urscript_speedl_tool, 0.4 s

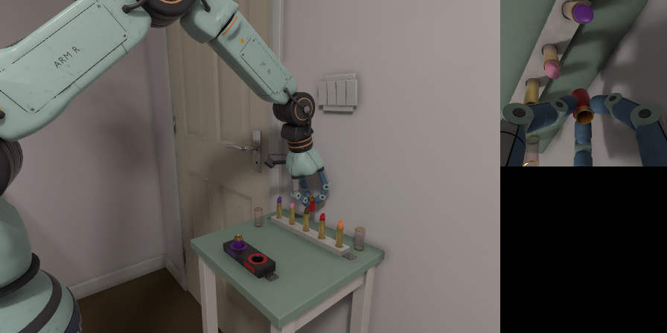R 158 262 701, 23 95 19, 75 -30 60, 16, tips 0 -16 146, 14 8 146, -15 8 146. Camera 344, 0 24 97, 100 1 0

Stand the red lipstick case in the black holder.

speedl(in_tool([-0.043, -0.135, -0.167, 0.10, 0.01, 0.00]), a=5)
rq_move(252)
set_thumb([0.000, 0.000, 0.000])
set_index([0.000, 0.000, 0.000])
set_middle([0.000, 0.000, 0.000])
